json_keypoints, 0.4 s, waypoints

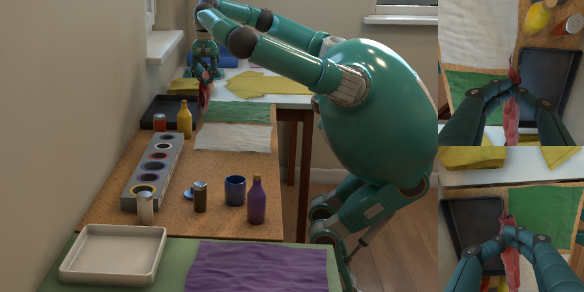R 569 -148 163, 0 -1 -100, -100 -7 0, 0, tips 0 -3 141, 12 -4 142, -12 0 145. L 554 35 162, 1 0 -100, 100 8 1, 0, tips 0 5 146, 12 -6 146, -12 -7 147. Base. Camera 224 1875 663, 14 -92 -37, -99 -15 0
{"right": {"points": [569.6, -147.4, 282.8, 579.4, -147.5, 162.8, 559.4, -148.9, 162.8], "thumb": [0.0, -3.3, 140.7], "index": [11.5, -4.4, 142.5], "middle": [-11.5, -0.2, 145.3]}, "left": {"points": [552.9, 35.8, 282.3, 564.1, 36.1, 162.4, 544.1, 34.6, 162.2], "thumb": [0.0, 4.8, 146.0], "index": [11.5, -5.6, 145.7], "middle": [-11.5, -7.0, 147.3]}, "base": [0.0, 0.0, 0.000]}

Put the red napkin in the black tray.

{"right": {"points": [568.7, -147.3, 241.9, 583.4, -147.0, 122.4, 563.5, -148.3, 121.6], "thumb": [0.0, 11.8, 131.5], "index": [11.5, -16.5, 135.2], "middle": [-11.5, -17.7, 134.9]}, "left": {"points": [553.1, 36.7, 240.6, 567.7, 37.4, 121.1, 547.8, 35.9, 120.3], "thumb": [0.0, -24.9, 126.3], "index": [11.5, 13.9, 134.4], "middle": [-11.5, 17.3, 133.8]}, "base": [0.0, 0.2, 0.000]}
